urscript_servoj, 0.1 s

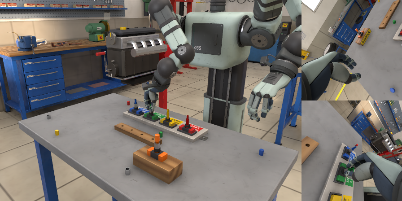R joints 113 -21 44 80 80 -45 102, 411 -58 59, 0 0 -100, -37 -93 0, 6, tips 13 31 104, 20 51 105, 4 49 105, -8 36 47. L joints 147 8 -44 124 -46 2 -43, 433 349 152, -1 0 -100, -97 26 1, 22, tips 12 -22 105, 20 -56 105, 5 -56 105, -9 -34 55. Torso joints 766. Base. Camera 1074 538 411, -70 -63 -34, -67 74 0
servoj([1.9703, -0.3733, 0.7597, 1.4020, 1.3899, -0.7888, 1.7787]) # right
rq_move(235) # right
set_thumb([0.013, 0.031, 0.104]) # right
set_index([0.020, 0.051, 0.105]) # right
set_middle([0.004, 0.049, 0.105]) # right
set_ring([-0.008, 0.036, 0.047]) # right
servoj([2.5579, 0.1451, -0.7691, 2.1694, -0.8028, 0.0267, -0.7571]) # left
rq_move(186) # left
set_thumb([0.012, -0.022, 0.105]) # left
set_index([0.020, -0.056, 0.105]) # left
set_middle([0.005, -0.056, 0.105]) # left
set_ring([-0.009, -0.034, 0.055]) # left
set_torso([0.766])
set_base([0.000, 0.000, 0.0000])

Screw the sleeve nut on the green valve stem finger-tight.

servoj([1.9708, -0.3703, 0.7633, 1.4070, 1.3863, -0.7871, 1.7773]) # right
set_thumb([0.013, 0.030, 0.104]) # right
set_index([0.020, 0.052, 0.105]) # right
set_middle([0.004, 0.050, 0.105]) # right
rq_move(187) # left
set_thumb([0.013, -0.022, 0.105]) # left
set_middle([0.005, -0.055, 0.105]) # left
